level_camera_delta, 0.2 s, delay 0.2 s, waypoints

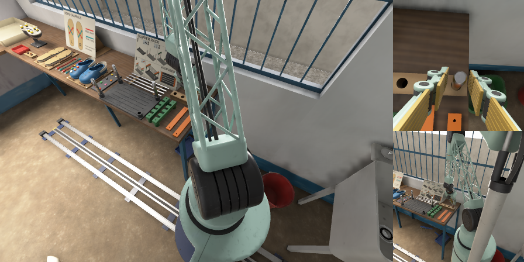R 15 712 801, 28 89 37, 81 -1 -59, 40. Base. Camera 843, 0 81 58, 100 0 0

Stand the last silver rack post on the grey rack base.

R500500500500499501460 B500500500
